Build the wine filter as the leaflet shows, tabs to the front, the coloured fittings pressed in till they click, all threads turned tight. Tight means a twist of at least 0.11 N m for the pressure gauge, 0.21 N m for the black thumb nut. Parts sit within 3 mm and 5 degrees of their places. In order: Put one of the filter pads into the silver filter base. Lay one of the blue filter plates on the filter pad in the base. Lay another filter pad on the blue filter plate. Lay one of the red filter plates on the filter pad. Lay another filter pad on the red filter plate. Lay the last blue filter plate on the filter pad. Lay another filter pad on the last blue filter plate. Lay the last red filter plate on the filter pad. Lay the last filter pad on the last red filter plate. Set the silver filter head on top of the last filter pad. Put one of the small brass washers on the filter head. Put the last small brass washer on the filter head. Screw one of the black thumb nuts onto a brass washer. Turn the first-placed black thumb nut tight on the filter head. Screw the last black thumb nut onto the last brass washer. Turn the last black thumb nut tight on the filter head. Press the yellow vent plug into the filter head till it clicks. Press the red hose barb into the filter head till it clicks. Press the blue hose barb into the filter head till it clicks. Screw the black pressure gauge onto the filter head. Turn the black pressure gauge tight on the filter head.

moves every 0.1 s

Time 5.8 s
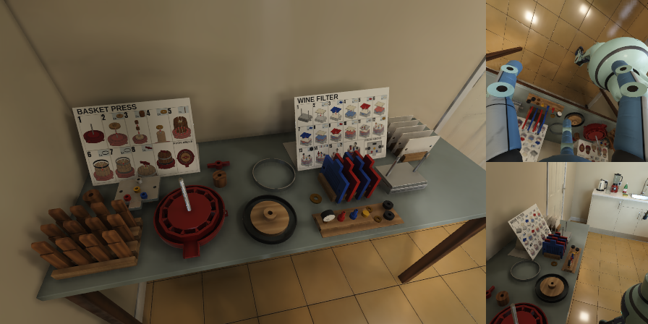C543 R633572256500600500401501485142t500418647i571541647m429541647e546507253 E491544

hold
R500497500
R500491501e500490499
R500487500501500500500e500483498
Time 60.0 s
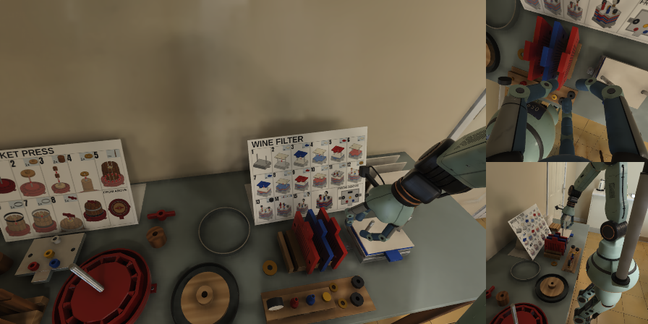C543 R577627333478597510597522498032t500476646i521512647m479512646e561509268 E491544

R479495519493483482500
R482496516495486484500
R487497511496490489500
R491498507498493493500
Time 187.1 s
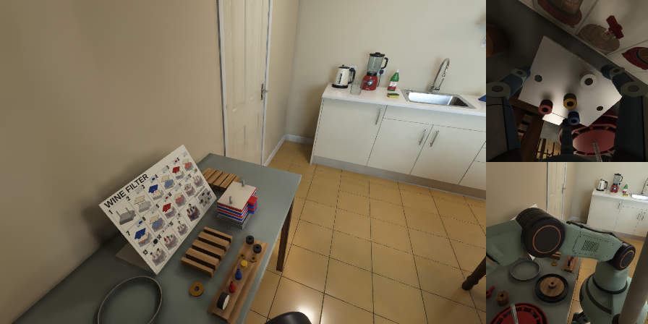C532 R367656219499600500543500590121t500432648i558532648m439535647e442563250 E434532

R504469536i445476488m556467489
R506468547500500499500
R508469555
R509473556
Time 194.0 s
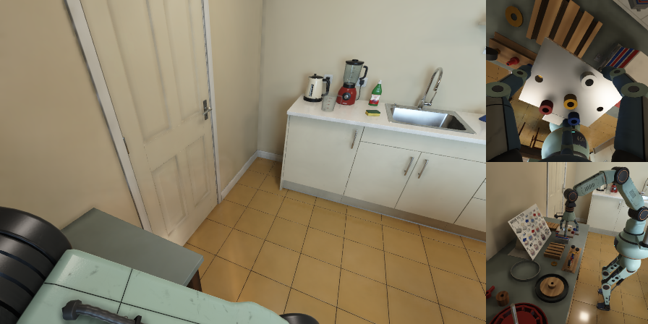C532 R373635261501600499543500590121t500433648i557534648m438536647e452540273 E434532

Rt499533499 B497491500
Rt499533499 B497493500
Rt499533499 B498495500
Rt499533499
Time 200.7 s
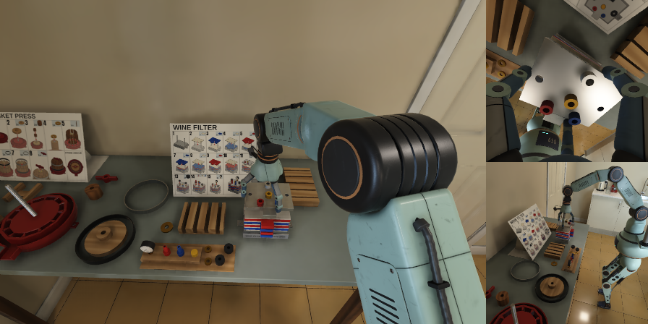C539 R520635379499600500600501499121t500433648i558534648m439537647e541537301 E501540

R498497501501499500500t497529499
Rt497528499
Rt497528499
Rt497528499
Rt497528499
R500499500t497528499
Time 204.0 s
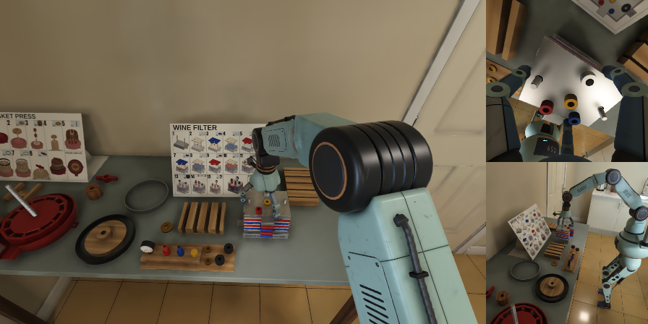C539 R520646379500600500600500498122t500432648i559534648m439537647e539542305 E501540

Rt500489500i503503501m496501501
R500502500500500500500i509505499m491504499
Rt500492498i509505498
Rt500494499i509505498m494502499
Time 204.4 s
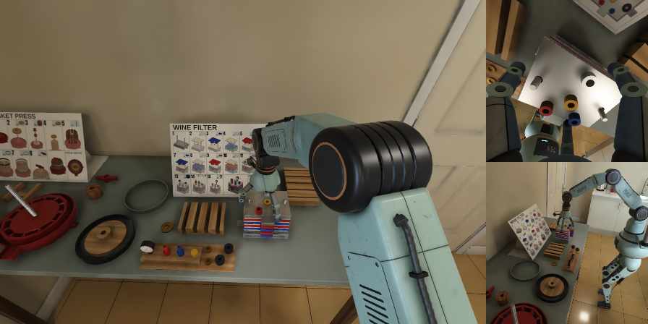C539 R520646379500600500600500498142t500422647i567539647m431541647e540542305 E501540

Rt500495499
Rt500497499
R500498500
R500495500
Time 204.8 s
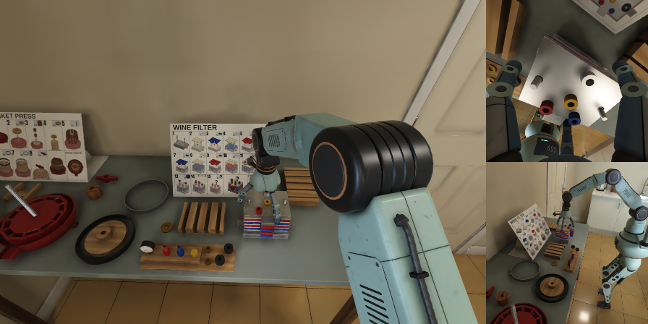C539 R520645379500600500600500498142t500418647i571541646m429541647e540542305 E501540

R500489500
R500482500
R499477499t500513500i490494500m510494500
R498476498
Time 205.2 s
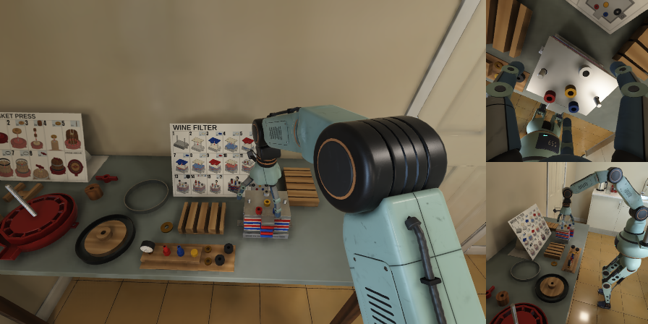C539 R520637379500600500600500498135t500425647i565538647m435538648e540539303 E501540

R494478495500499499500t500511500i491494500m509495499
R488483489500497499500t500507500i493495500m507496499
R479486480500496499500t500505500i496498500m503498500
R471488472500494499500i496498500m503498500
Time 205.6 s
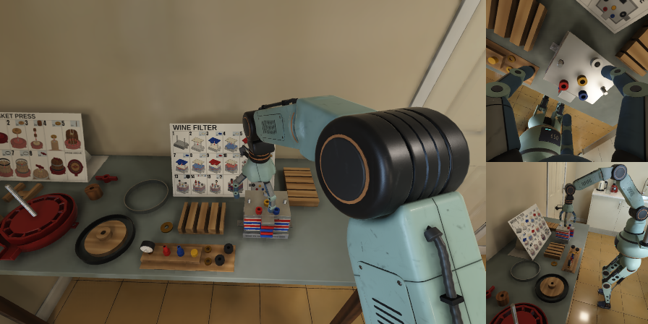C539 R513630373501600501600499503115t500435647i557533647m443533647e538534297 E501540

R463492464500492499500t500503501i488493501m513493501
R458499460499491500500t500499500i499499500m502499500
R457509459498491501500t500509500i486492500m514492500
R458521459496491502500t500499499i505503499m495503499
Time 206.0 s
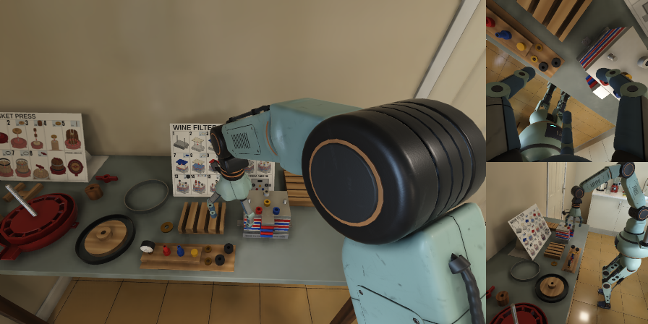C539 R495632355501600499599499516098t500440647i548528647m452528647e532528289 E501540

R461530461494492502500i505503499
R466536464492493503500
R470539465491494504500
R474539467492495504500
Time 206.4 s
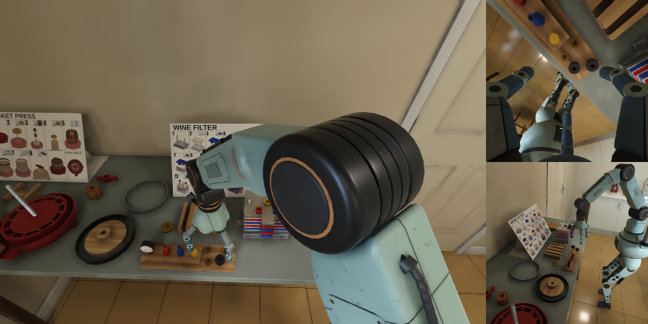C539 R480647339498599488596505526112t500435646i555532647m445532647e524532289 E501540

R478536470493495503500
R483528476495496502500
R489519484496498502500
R494510491
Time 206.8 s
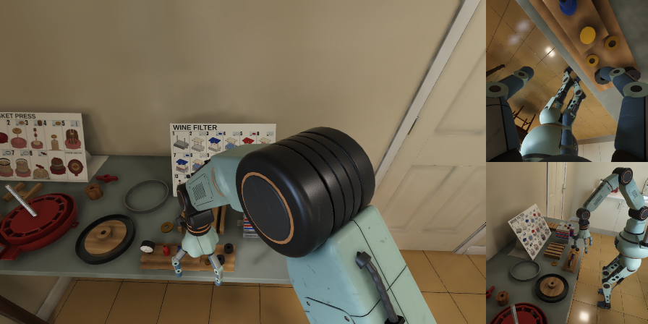C539 R474658329496598481595509530112t500435646i555532647m445532647e518538292 E501540

R498505497
R499502499
R500500500
hold
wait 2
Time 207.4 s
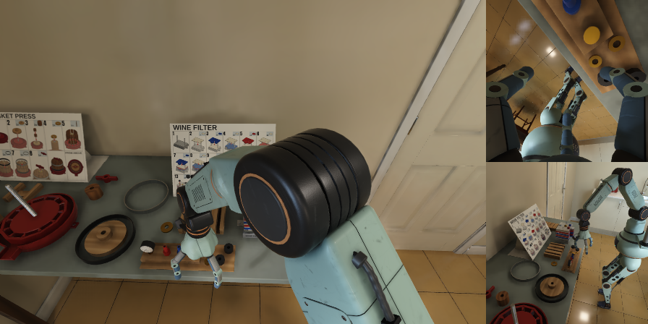C539 R473659329496598481595510530112t500435646i555532647m445532647e517538292 E501540

R499503499
R498505498
R497508496
R496510496499501500500
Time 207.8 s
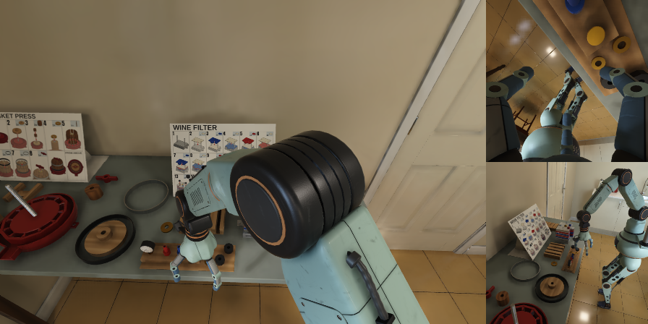C539 R472662328496598480595510530112t500435646i555532647m445532647e516539292 E501540

R497512497
R499512499
R500510500
R500507500
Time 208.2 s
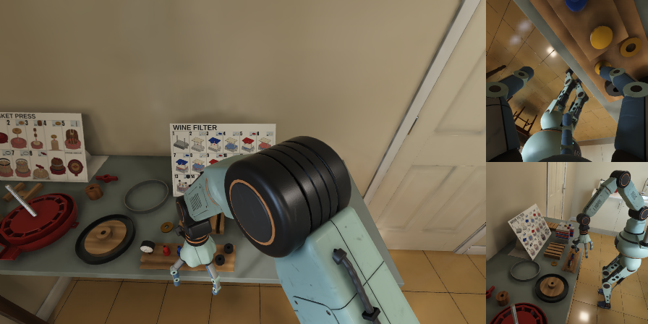C539 R472666327496598480595510529112t500435646i555532647m445532646e514542294 E501540

hold
hold
R500500500
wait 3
R500501500
hold
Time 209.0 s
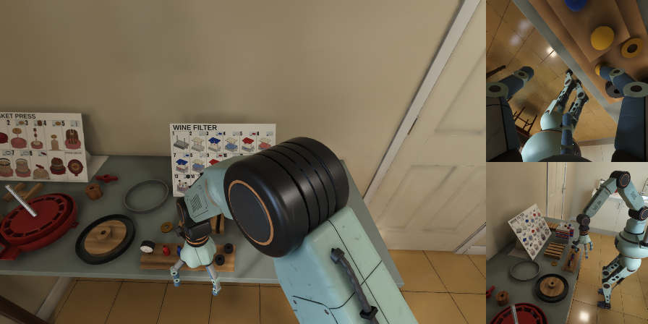C539 R472667327496598480595510529112t500435646i555532647m445532646e514542294 E501540

R500501500
R500501500
hold
R500501501
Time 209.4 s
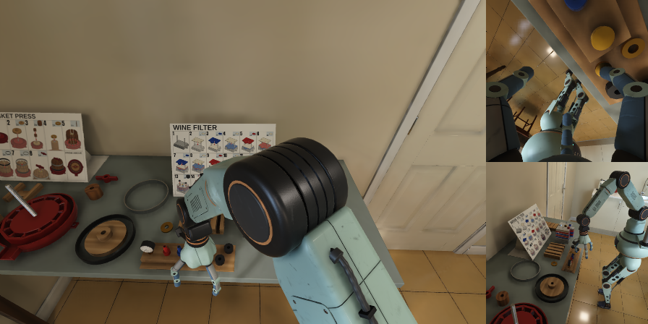C539 R472667327496598480595510529112t500435646i555532647m445532647e514543294 E501540

R501501502
R503501505
R505501507
R505501508
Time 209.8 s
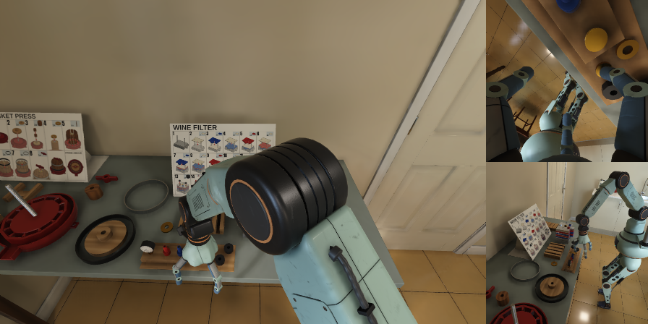C539 R473668329496598480595510529112t500435646i555532647m445532647e514543295 E501540

R505501507
R505501507
R505501507501500500500
R505501507
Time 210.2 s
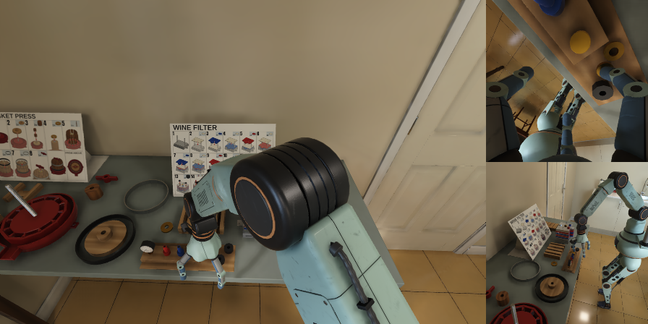C539 R475668332496598480595510529112t500435646i555532647m445532646e516544297 E501540

R505501507
R505501508
R505501508
R505502507i501501500
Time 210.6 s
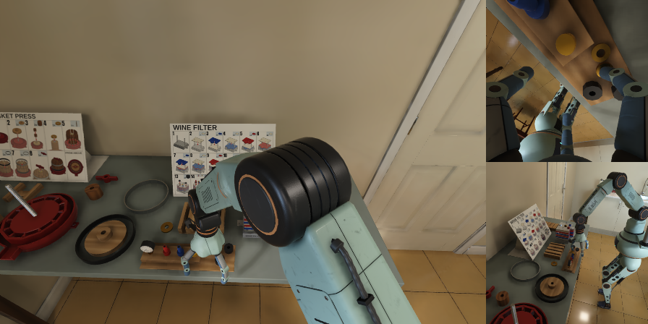C539 R477668336496598481595510529112t500435646i555531646m445532646e517545298 E501540

R505502507
R505502508
R505502508i502502500
R505502508
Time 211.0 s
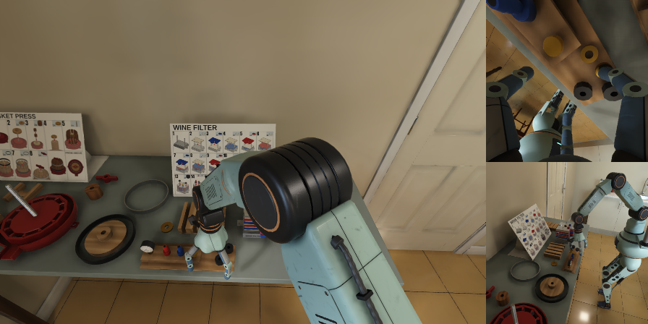C539 R479669339496598481595510529111t500435646i554531647m445532646e518546300 E501540

R505502508i504503500
R505502507
R505503507i504503500
R505503507i504504500
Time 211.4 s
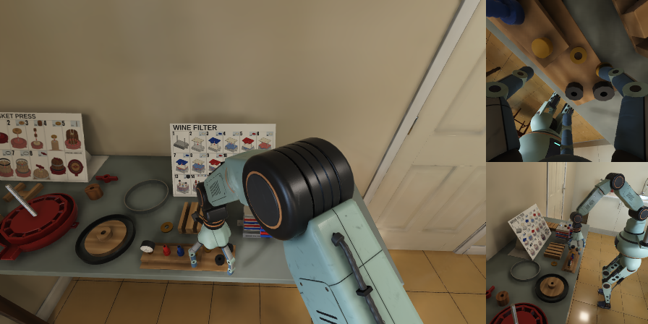C539 R481669342496598482595510529112t500435646i555531647m445532646e519547301 E501540

R504504506
R504504506i504504500
R505503506
R505502506
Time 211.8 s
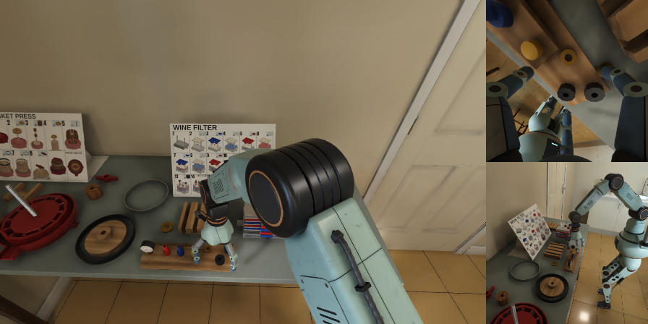C539 R483669345496598482595509529114t500435646i557533647m445532646e520548303 E501540

R504502507i501501500
R504502507
R505502507i501501500
R505502506i501501500
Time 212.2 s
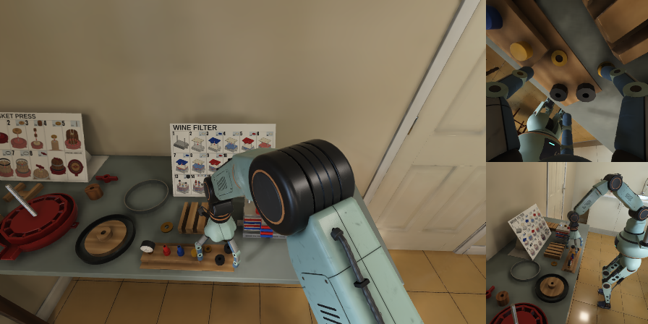C539 R485669348496598482595510529113t500435646i557533647m445532646e521549304 E501540

R503502505
R502502503
Ri501501499
hold
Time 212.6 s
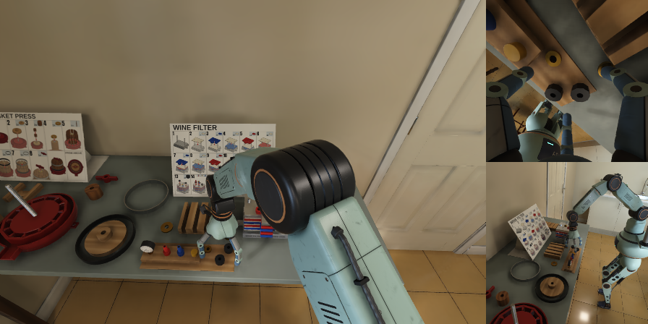C539 R486670349496598482595510529113t500435646i557533646m445532646e521550305 E501540

hold
Ri499500500
hold
hold
hold
Ri499499501
hold
hold
Ri499499501
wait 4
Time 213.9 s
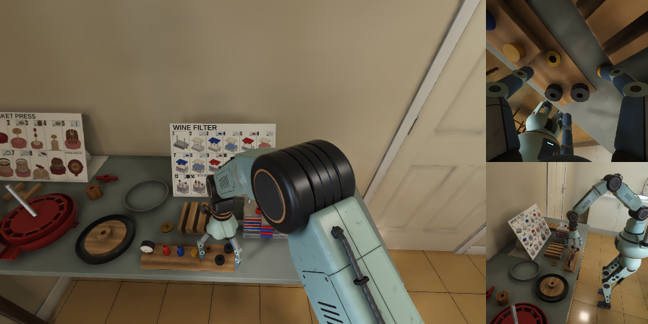C539 R486670349496598482595510529112t500435646i555532647m445532646e521550305 E501540

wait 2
R500498500
R500494500t500506500i495497500m505497500
R499490500t500512500i490494500m511494500
R499489500500500500500t500511500m511494500
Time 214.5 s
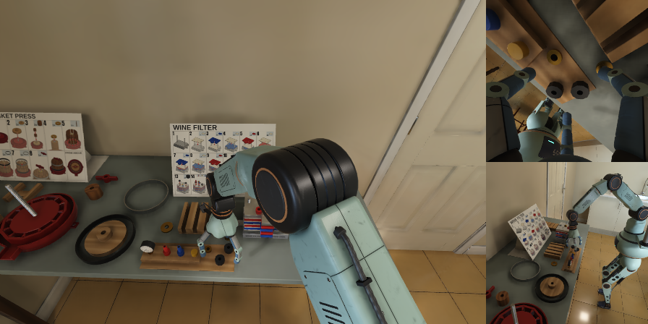C539 R486667349496598481595510529102t500441647i551530647m449530646e522548304 E501540

R500491502501499500500t500508500i490494500m511494500
R500495504502499499500t500504500i490494499m510494498
R501497505502499499500t500504500i490494496m510494494
R501497506503499499500t500505500i490494492m510494491
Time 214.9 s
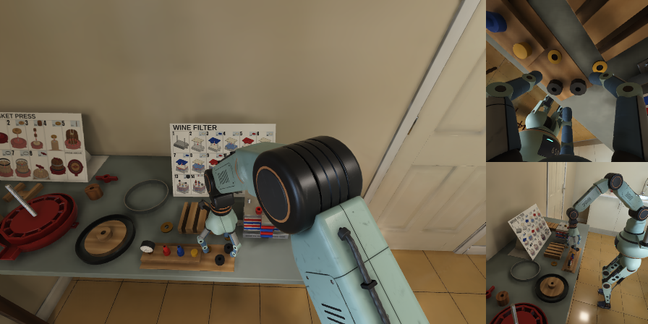C539 R486664351497599483595508531076t500449647i539522646m463522644e522547303 E501540

R501496507503499499500t500511495i488493487m511493488
R501496507503499499500t500512493i490494490m510494492
R501496508503499499500t500511490i491495494m509494495
R501497508503499499500t500513490i493496498m502499498
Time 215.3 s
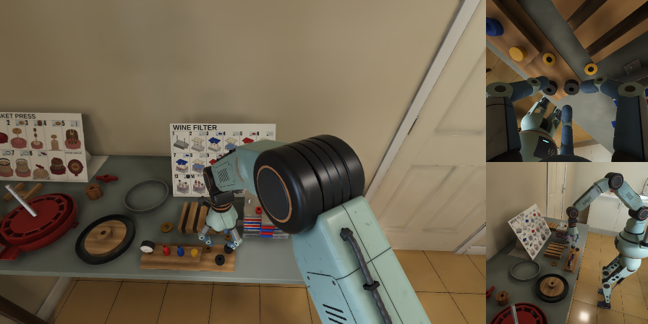C539 R487663354498599488594506532047t500463639i526515633m475514633e522546302 E501540

R501497509503499499500m504498499
R502497509503499499500t500507497
R502498508503499500500t500505499
R502499508503499500500t500496502i496498498m503498499
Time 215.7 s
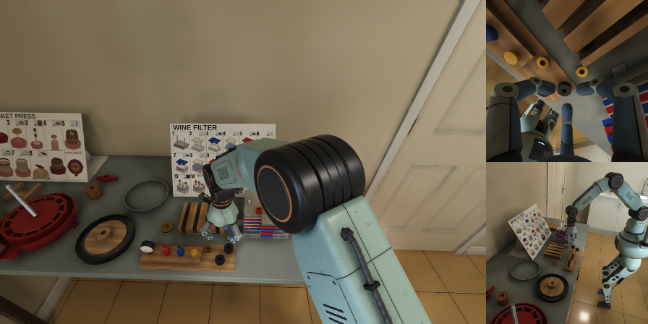C539 R487662358499600492594503534034t500474633i521512633m479512632e522546302 E501540

R502500508503498500500t500503500i499500500m501499501
R502501508502498499500
R502502508502499499500i502501501m500500501
R501504508503499500500
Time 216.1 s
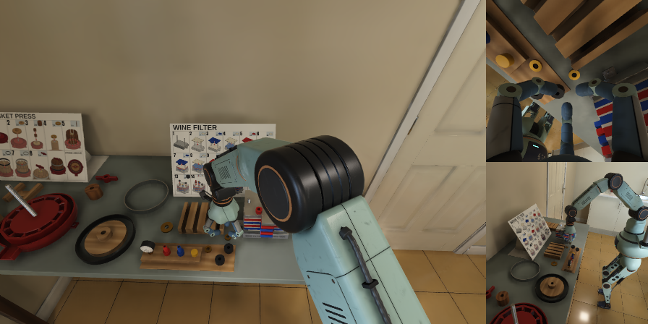C539 R488662361500600496593501536031t500476633i520512632m480512633e522547303 E501540

R501505506i501500500
R502506505502499500500
R502506504
R501505502501500500500
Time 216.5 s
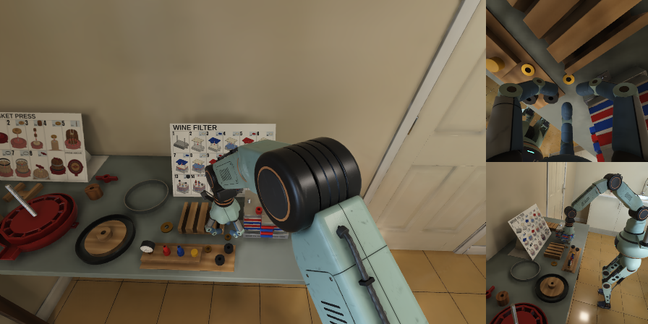C539 R489664364500600498593500537031t500477633i521512633m480512633e522549304 E501540

R500503501
R500502500
hold
hold
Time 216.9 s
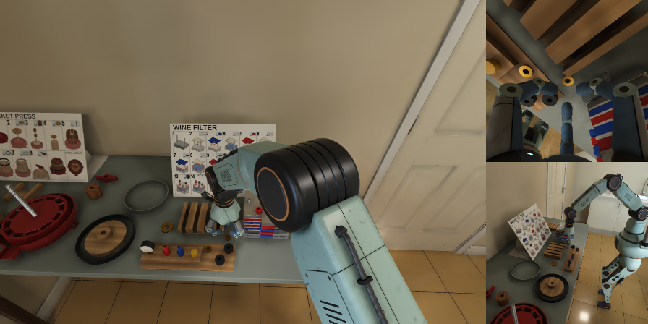C539 R489665364500600499593500537031t500477633i521512633m480512633e522549305 E501540

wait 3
R500503500
R501507500501501500500
R501512500
R501515500
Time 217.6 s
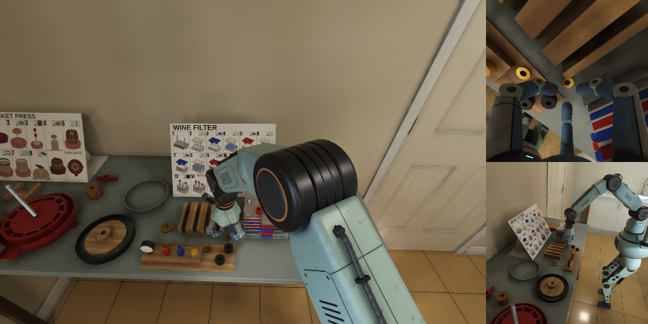C539 R489668364500600500593500536031t500477633i521512633m480512633e522550305 E501540

R501514501
R500511501
R500509500
R500507500
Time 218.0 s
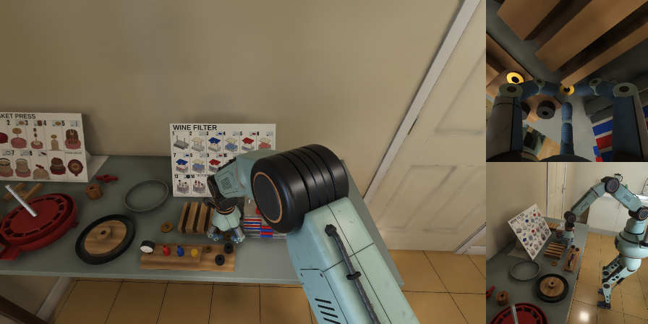C539 R490674364500600500593500536031t500477633i521512633m480512633e521553307 E501540

hold
hold
hold
R500501500
R500502500
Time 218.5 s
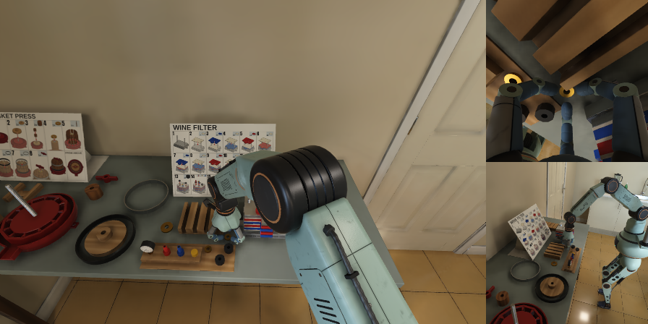C539 R490675364500600500593500536031t500477633i521512633m480512633e521554307 E501540

R500503500
R500504500501499501500
R500505500
R500505500500500500500
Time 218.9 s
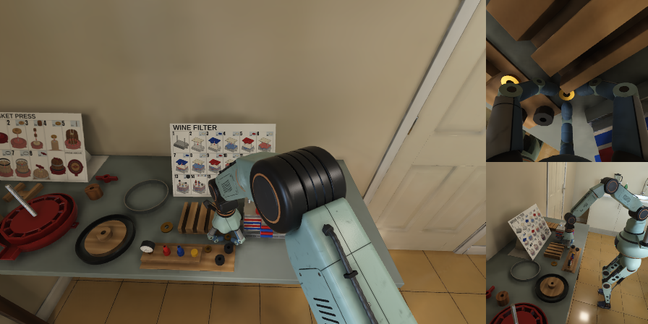C539 R489676364499600501593500537031t500477633i521512633m480512633e521554308 E501540

R500505499
R500504500
R500500500
Rm499500500
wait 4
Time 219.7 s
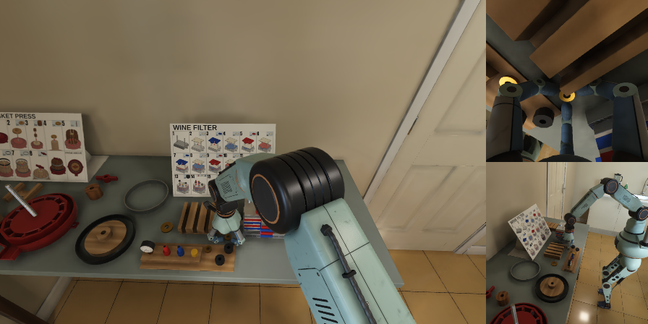C539 R490677364500600500593500537031t500477633i520512632m479512632e521555308 E501540

Rt500505500i496498500m504498500
hold
Ri496498500m504498500
Rt500504500i496498500m504498500
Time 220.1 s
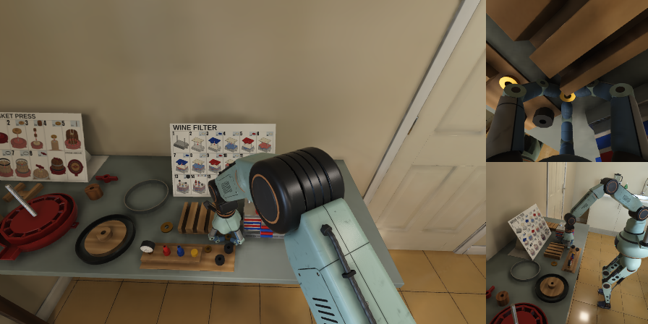C539 R490677364500600500593500537022t500481633i517510632m483510632e521555308 E501540

Ri496498500m504498500
Rt500501500i498499500m504498500
R500501500t500501499i497498498m503498498
Rt500505496i492495494m508495494
Rt500509493i487493490m512493490
R500501500i487493491
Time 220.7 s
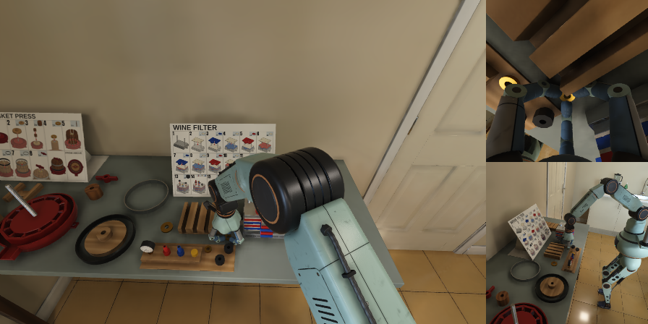C539 R490677364500600500593500537018t500483632i515508632m485508632e521555308 E501540

Rt500508495
R500501500
hold
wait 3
R500498500
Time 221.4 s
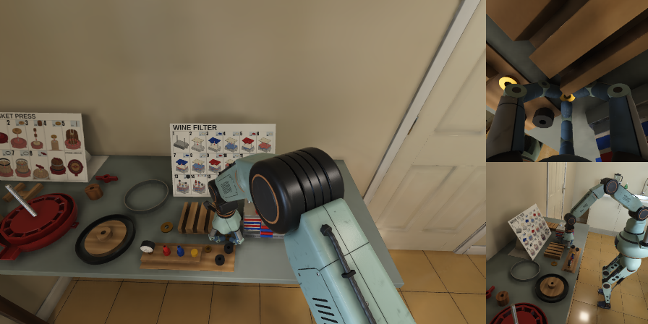C539 R489677364500600501593500537018t500483632i515508632m485508632e521555308 E501540

R500495500
R500489500
R500484500
R500480499500501500500
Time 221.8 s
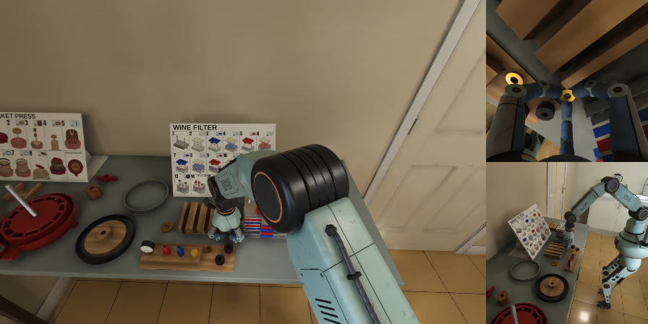C539 R490673364500600501593500537018t500483632i515508632m485508632e522552307 E501540

R499478497500502499500
R495473496500501498500
R491465497500499498500
R488455503499492499500
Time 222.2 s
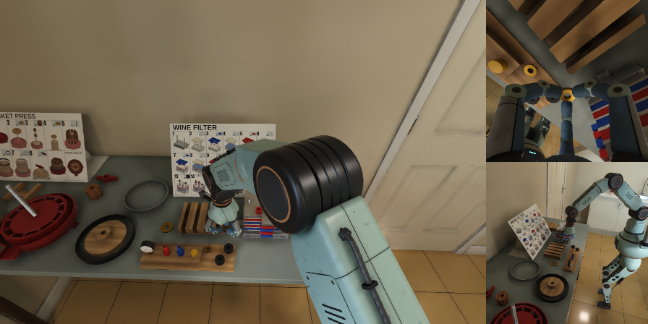C539 R488660363502600501593498536018t500483632i515508632m485508632e522546302 E501540

R489449508499484501500
R501451513499477502500
R516455516499472501500
R529465518499470501500
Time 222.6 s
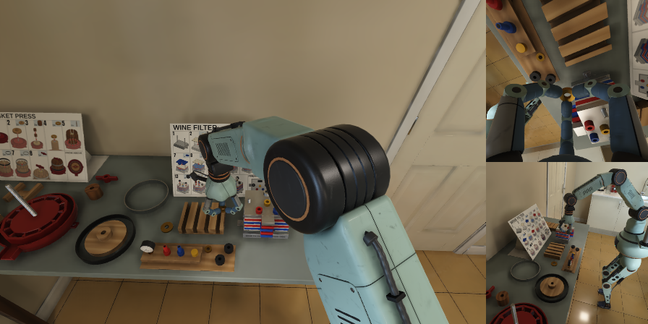C539 R488639368500600500577500564018t500483632i515508632m485508632e526540298 E501540

R536475519500470500500
R538486520500471500500
R535496519500473499500
R528505516500477499500
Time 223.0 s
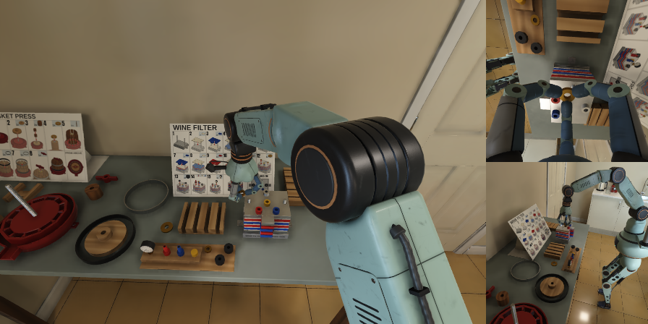C539 R503632376500600500543500590018t500483632i515508632m485508632e533539300 E501540

R520509513500482500500
R512509508500488500500
R506506505500494500500
R502503502
